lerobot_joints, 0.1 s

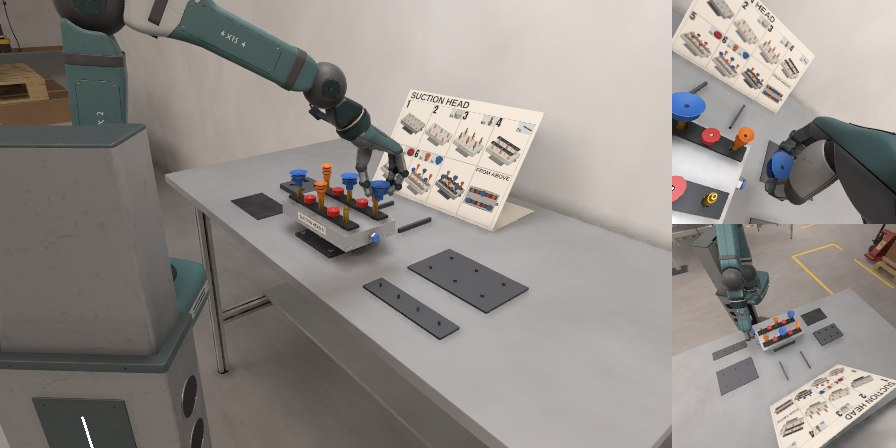R joints 69 -3 121 24 0, 244 -430 171, 0 -1 -100, 37 -93 1, 27, tips 15 25 124, 24 67 126, 6 67 125. Torso joints 529. Base. Camera -639 -385 511, 90 4 -43, 4 -100 -1
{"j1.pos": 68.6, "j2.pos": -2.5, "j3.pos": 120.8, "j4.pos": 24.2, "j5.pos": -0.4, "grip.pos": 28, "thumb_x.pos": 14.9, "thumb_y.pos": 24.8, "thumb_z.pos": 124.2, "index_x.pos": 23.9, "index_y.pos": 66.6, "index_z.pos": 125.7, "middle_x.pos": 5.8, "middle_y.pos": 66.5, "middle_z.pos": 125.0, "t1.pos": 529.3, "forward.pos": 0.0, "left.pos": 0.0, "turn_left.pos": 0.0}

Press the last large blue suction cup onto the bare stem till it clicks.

{"j1.pos": 64.7, "j2.pos": -8.8, "j3.pos": 125.3, "j4.pos": 26.5, "j5.pos": 0.1, "grip.pos": 13, "thumb_x.pos": 16.7, "thumb_y.pos": 43.7, "thumb_z.pos": 119.3, "index_x.pos": 22.1, "index_y.pos": 54.9, "index_z.pos": 122.6, "middle_x.pos": 5.7, "middle_y.pos": 59.1, "middle_z.pos": 122.5, "t1.pos": 529.3, "forward.pos": 0.1, "left.pos": 0.0, "turn_left.pos": 0.0}
